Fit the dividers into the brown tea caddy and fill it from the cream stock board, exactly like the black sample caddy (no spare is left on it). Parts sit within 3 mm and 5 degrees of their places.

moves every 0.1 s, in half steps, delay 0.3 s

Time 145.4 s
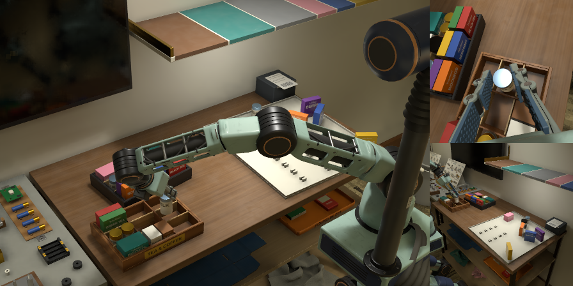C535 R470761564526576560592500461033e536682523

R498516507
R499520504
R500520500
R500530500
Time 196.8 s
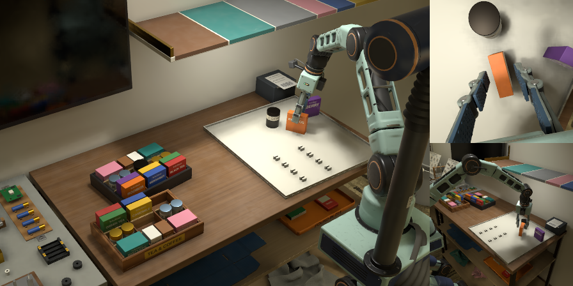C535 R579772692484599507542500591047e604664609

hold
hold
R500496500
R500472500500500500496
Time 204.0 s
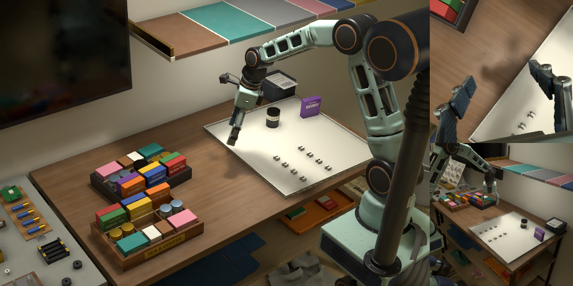C535 R521757640476597506511496599095e588645580

R575496576501530502500
R576498578501530502500
R574498574501530504500
R572496574503528503500e510510520
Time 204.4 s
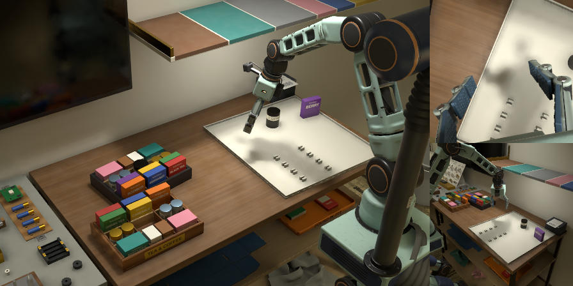C535 R537756657476596513534496594095e593645583

R576496578503530503500
R574498574501530502500
R577496575502528501500
R574498574503528503500
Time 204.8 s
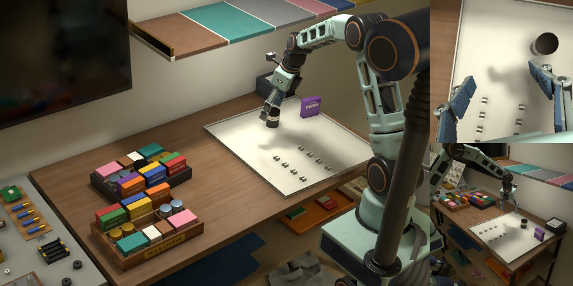C535 R552756672477596518552497585095e597647588

R575496576503528503500
R576496578501528504500
R572498572501526504500
R572500572502526501500
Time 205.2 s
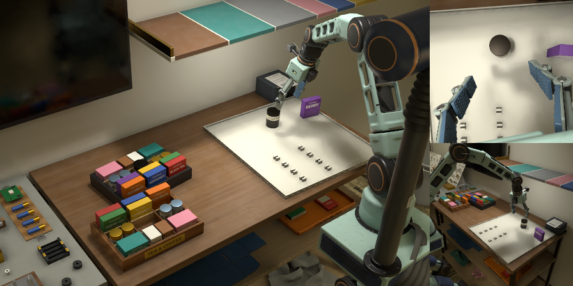C535 R570755691480595524572498570095e600651595

R572502572502526501500
R565508570502524501500
R547518553502516501500
R526526532502510501500
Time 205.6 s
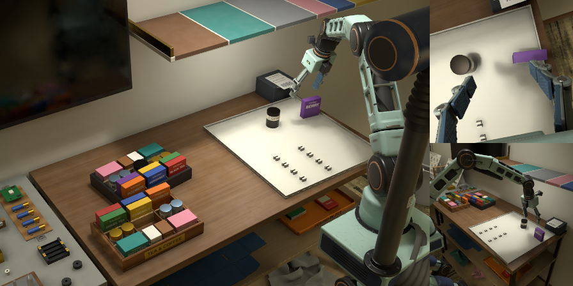C535 R586755707483595528584499554095e604658604

R511516516
R504506505
hold
hold
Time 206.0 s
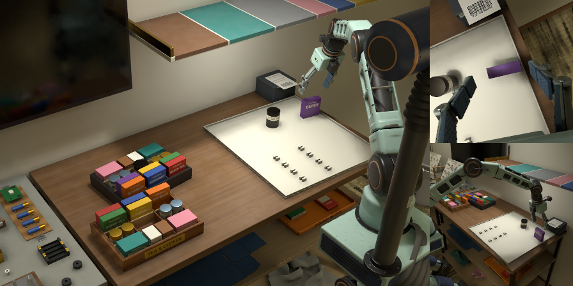C535 R595759717485594530590500544095e607667611

R495522506
R495544510501502502500
R495550512
R498538507
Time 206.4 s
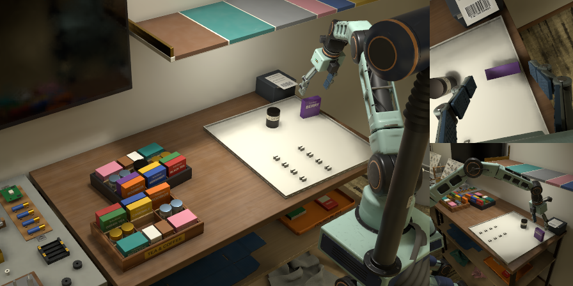C535 R596759718485594531590500544095e607667612

R497522505
hold
R500500500
R499500498500500500472
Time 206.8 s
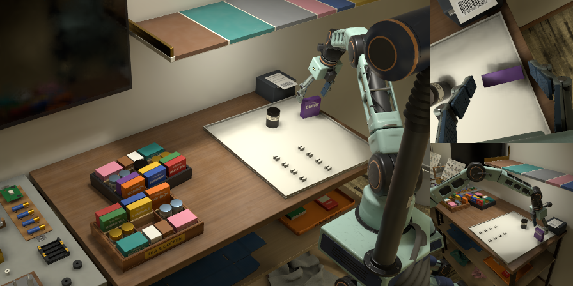C535 R595769719485594531590500543095e606672615

hold
R500500500
hold
hold
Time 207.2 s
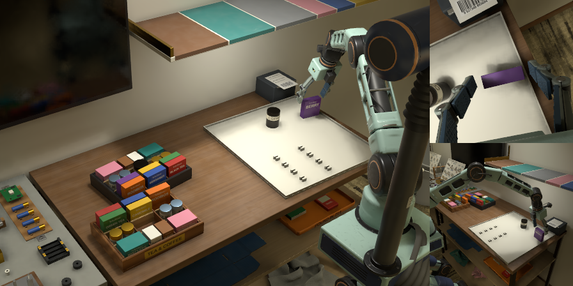C535 R594769720485594531590500543090e606673615

hold
R500496500
R500472500500500500496
R498448494
R482444468500498500500
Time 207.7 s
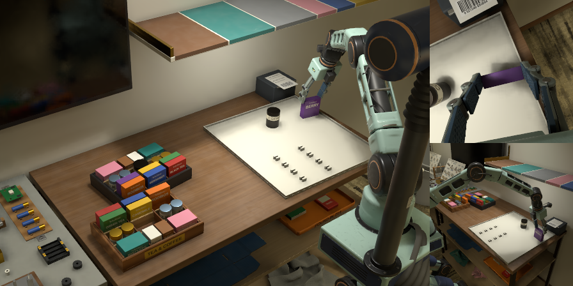C535 R594769720485594531590500543070e606673615

R463456438
R449472419499498502500
R444486410
R443494408496496501500
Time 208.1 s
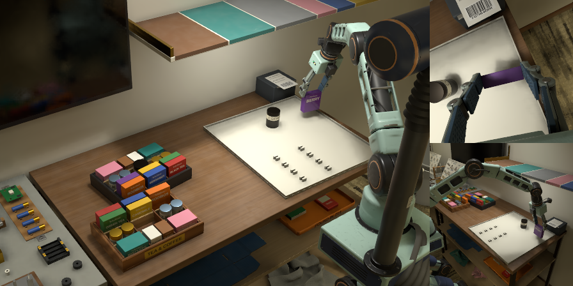C535 R593761717484594531590500544070e606667611

R445492408
R445494408496496501500
R443494408
R444494410496496501500
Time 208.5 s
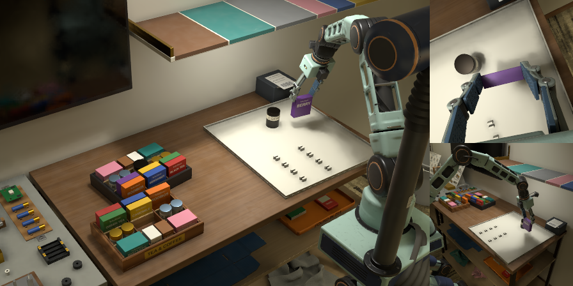C535 R582756700483593531589501545069e602652597

R443494407
R443494407499496502500
R441494409499496502500
R441492407496496501500
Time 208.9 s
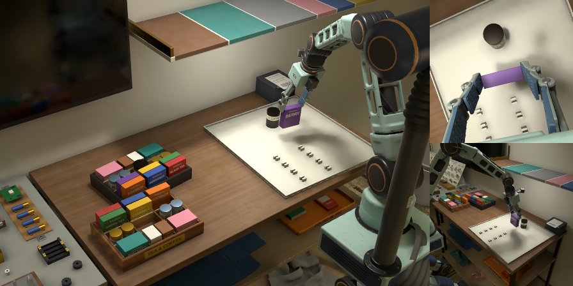C535 R569755677482594529588502548069e599643583

R439494408496496501500
R437494410
R437494415498496501500
R430494414496496501500
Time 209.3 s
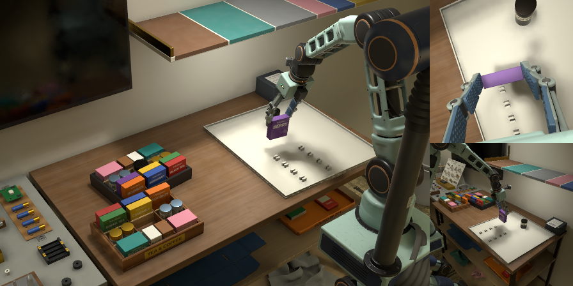C535 R556753657480594528587504550069e598637570

R428494419497496503500
R425494424499496502500
R423492423499496502500
R417492427498496501500
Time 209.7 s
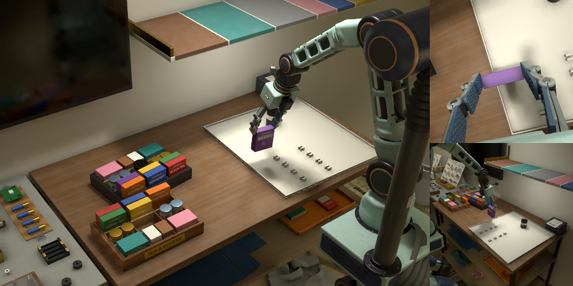C535 R542752637479594527585504552069e598634560

R417492431498496501500
R415494432497496503500
R415494432
R415494432499496502500
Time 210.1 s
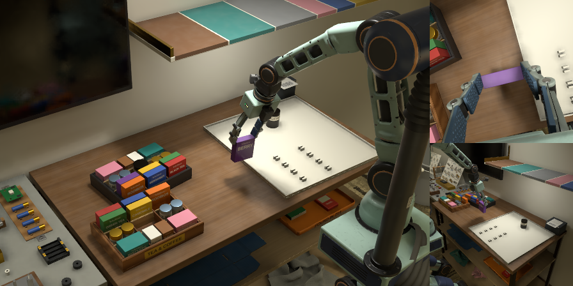C535 R525750621477594526584506554069e595634555

R415494434
R413492432499496502500e457514482
R413492432499496502500
R413492432499496502500
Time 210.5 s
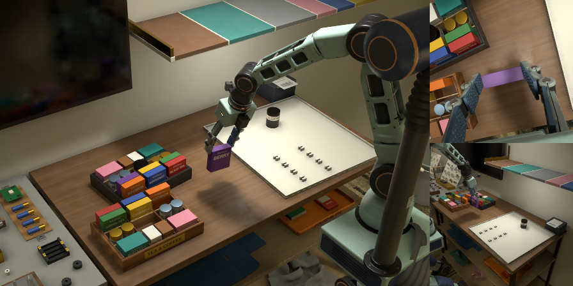C535 R506749606476594524582507556069e588635552

R415494434499496502500
R418498435499496502500
R423504440499496502500
R442516453
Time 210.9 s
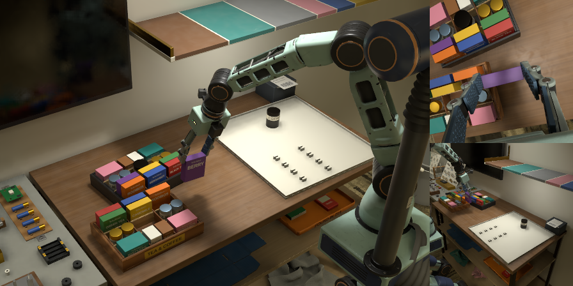C535 R487747591474594523581508558069e578639548

R465524473501498502500
R484516488
hold
hold
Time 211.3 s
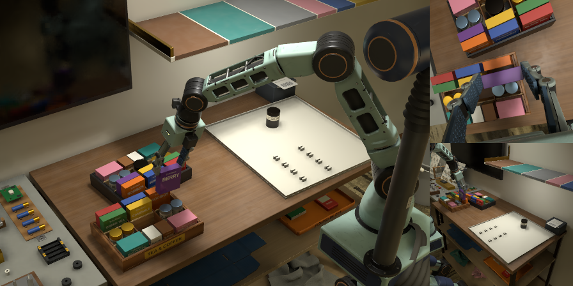C535 R471749578474594522580509560069e567645545

R501500502
hold
R500500500
R499502502
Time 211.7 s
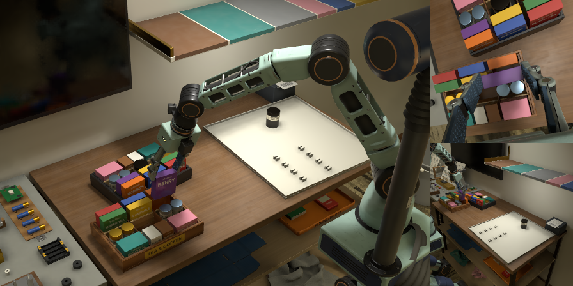C535 R469751577472594522579509560069e566646545

R496508507502502499500
R495514510
R497520505502500499500
R501528502
R499536498
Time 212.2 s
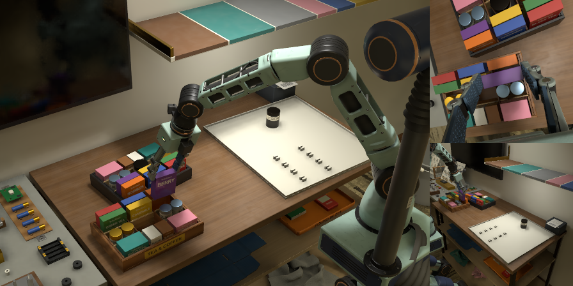C535 R469751578473594522580509560069e565646545

R498544499
R500550500
R500544500
R500536500
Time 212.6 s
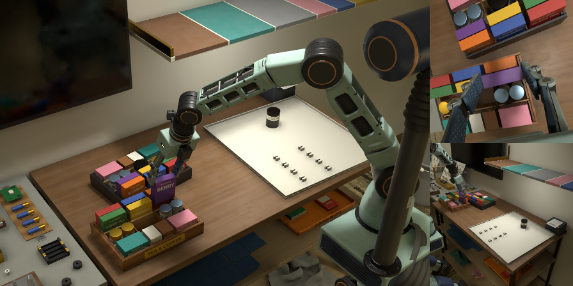C535 R468757578473593523580508560069e562648545

R500524500
hold
hold
R500500500499500498510
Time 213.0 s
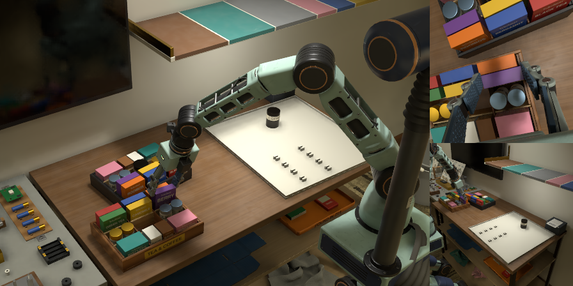C535 R468767578473593523580508560069e558652545

R500502500499500498503
R500500500498500501500
R500494500497500505500
R501490504496500507500
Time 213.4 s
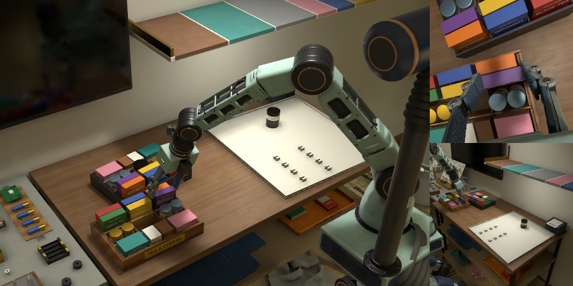C535 R468768578473594523580508560071e557652545

R498492499
R494498495
R494500493
R498498499
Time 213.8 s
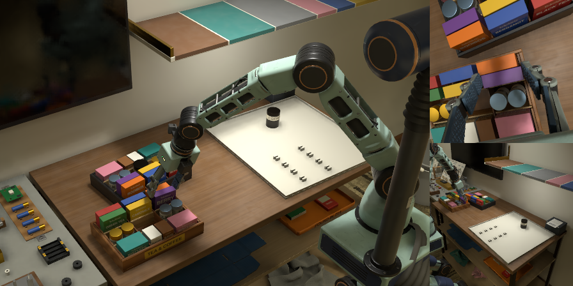C535 R468767578471593521579512560073e559651546

R502490501
R506480505
R510466512
R518460524
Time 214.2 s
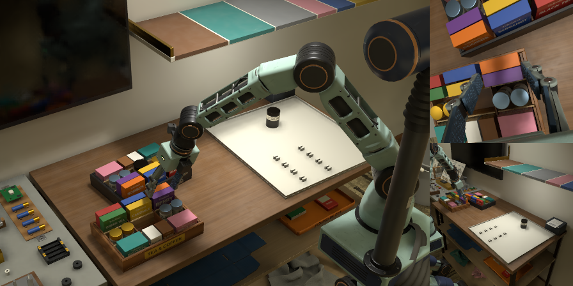C535 R467767577470593521579512560073e558651546

R540470549
R558484574502500499500
R566494587504502499500
R568498586
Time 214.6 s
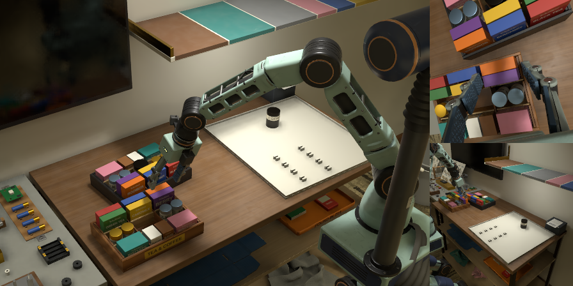C535 R470760580470593521579512560073e563648547

R568500588503500497500
R568500588
R568500586504502499500
R568498586504502499500
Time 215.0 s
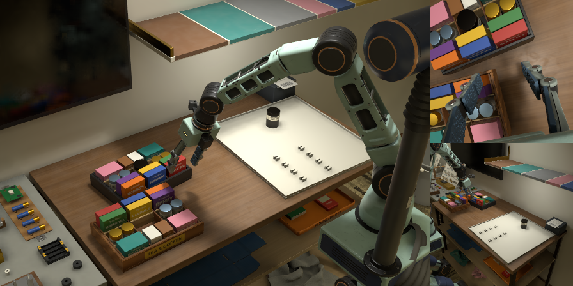C535 R483758597471593523580511559073e571643554

R568500586
R569500590503500497500
R568500588
R565500585504502499500
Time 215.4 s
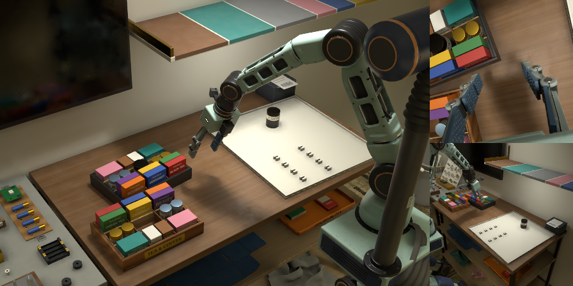C535 R498758617471593525580509559073e578641561

R568500588504502499500
R568498586504500499500
R568498586504500499500
R567500584504502499500
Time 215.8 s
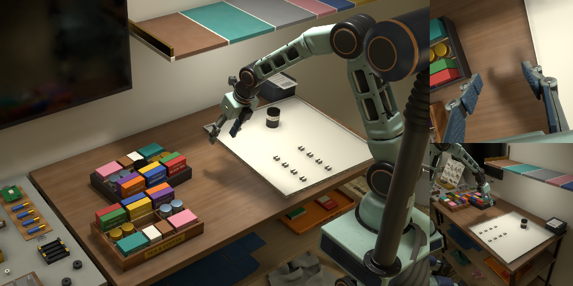C535 R511758634472592526580507560073e584641569

R568502586504502499500
R568500588504502499500
R568500586504500499500
R568498588504500499500
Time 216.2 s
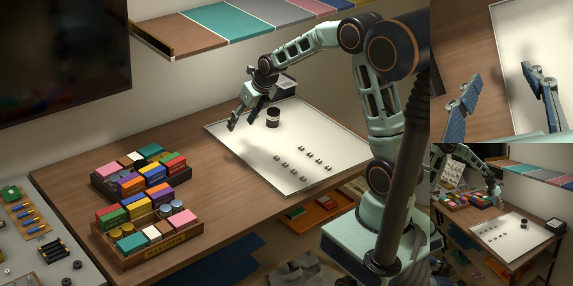C535 R528758655473592529580505559073e591643578

R568500586504502499500
R570502586504502499500
R565504585504500499500
R557510579504500499500
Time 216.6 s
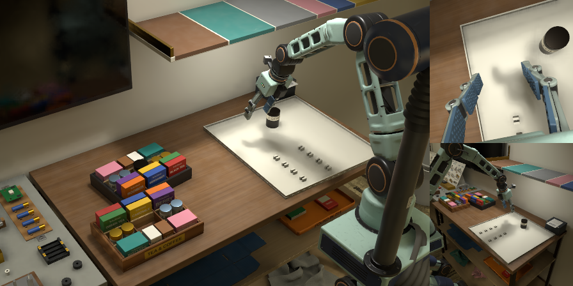C535 R542758674474591531581503559073e597647587

R541520561
R524526539
R510518518
R504506505
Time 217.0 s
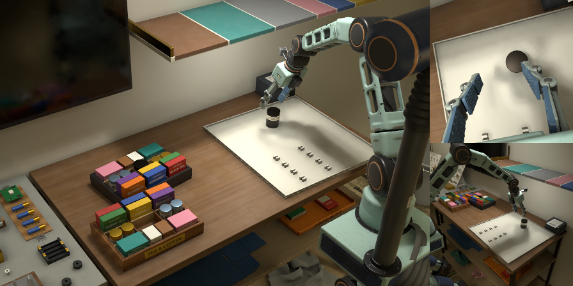C535 R556759693474591533581501559073e602653598

hold
hold
R497516503501500498500
R494532508503500497500
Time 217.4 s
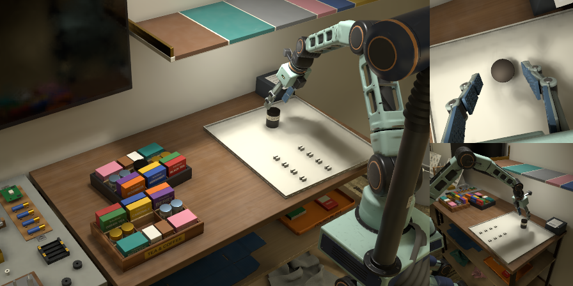C535 R560763698474591533581501559073e604657602

R493542511
R494540508
R495532506
R495524506
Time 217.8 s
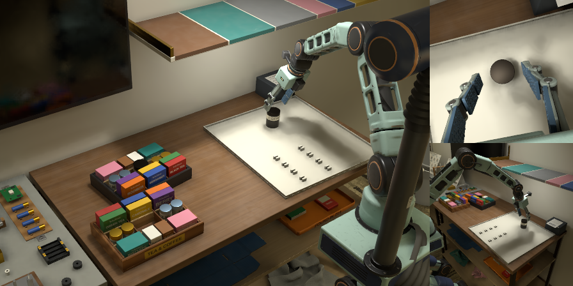C535 R559766699476591534581500559073e602658603

R499514502
hold
hold
R500498500501500502471
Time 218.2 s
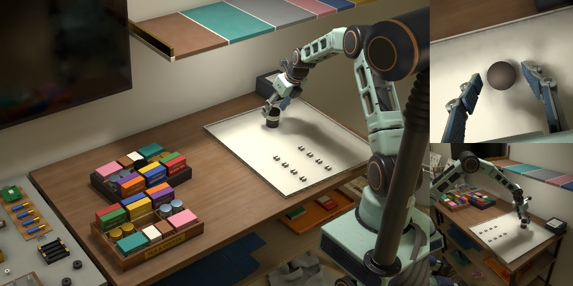C535 R558773701476591535581499559073e601662607

hold
hold
hold
R500500500
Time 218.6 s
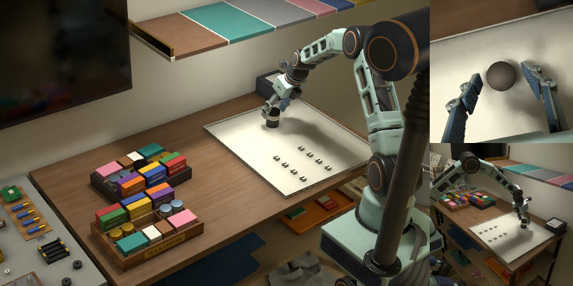C535 R558774701475590535581500559070e601663607

hold
R500496500
R500472500
R496448495
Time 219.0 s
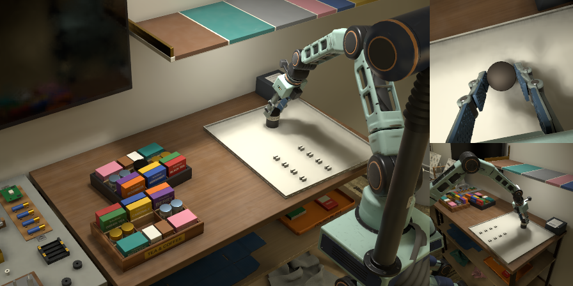C535 R558774700475590535581500559048e602662607

R478448467
R458460435
R446474416
R442486411
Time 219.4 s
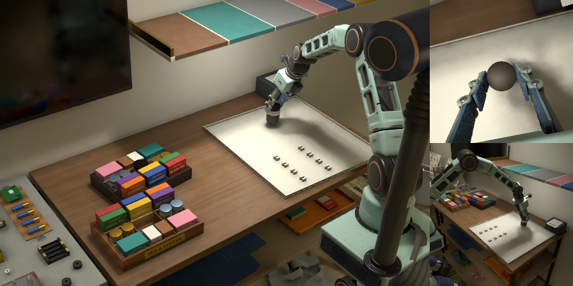C535 R558768700475590535581500559047e602660605

R442494413
R442494413
R442492411
R441492409
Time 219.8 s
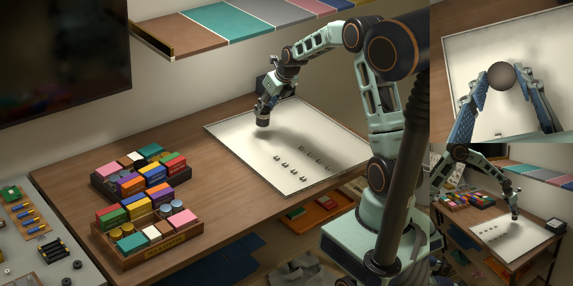C535 R546762681475590536581499559047e597650593

R442492411
R442494411
R442494413
R442492413
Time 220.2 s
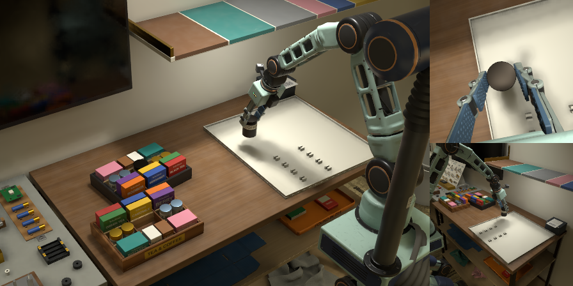C535 R533760661475590535581499559047e590644580

R442492411
R442494411500498500500
R441494409
R442492411
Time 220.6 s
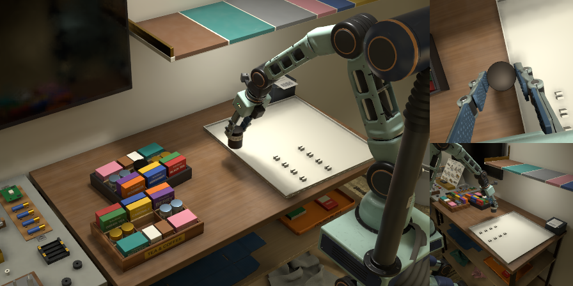C535 R520759642475590535581499559047e584641568

R441492409
R442494411
R441494409
R441494409498498501500
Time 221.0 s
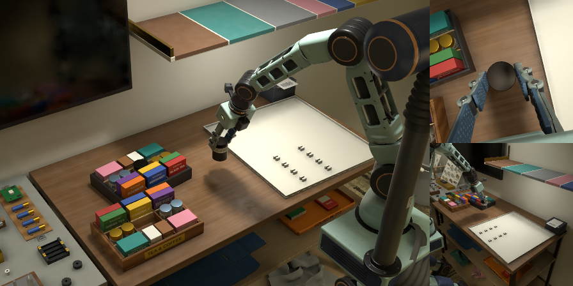C535 R508757622475590536581499559047e580639556

R444492410
R441492409
R441494409
R442494411
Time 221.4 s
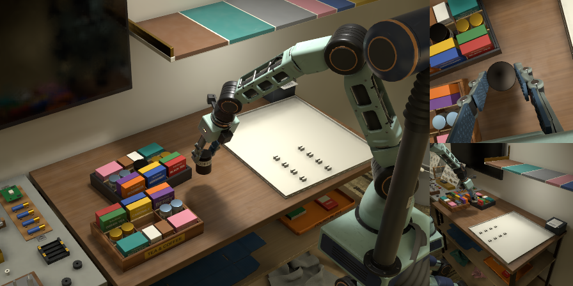C535 R495756603475590535580499560047e576640547

R442492413
R444494412
R444494410500498500500
R442494411
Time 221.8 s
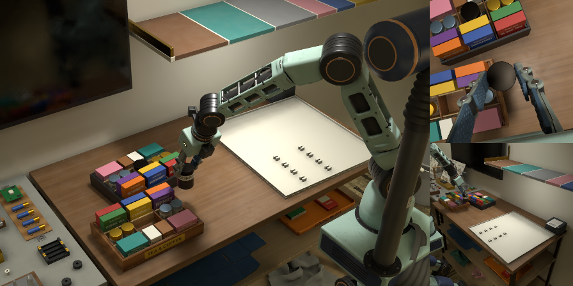C535 R482754583475590535580499560047e571642539

R441500413
R442510426
R449524449
R458534473
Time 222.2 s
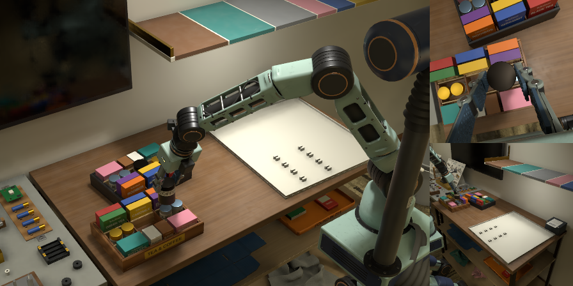C535 R470753563476590535580498560048e565647531

R471540494
R480538508
R490524509
hold
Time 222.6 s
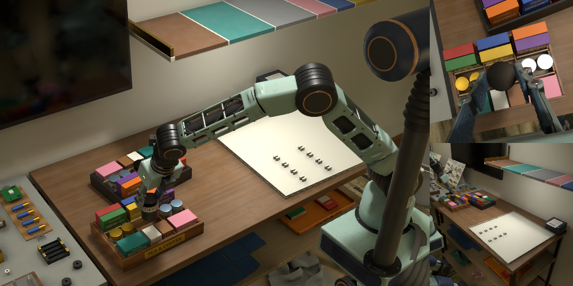C535 R460758554476590535580498560047e556654526

hold
hold
R503510503
R503520503
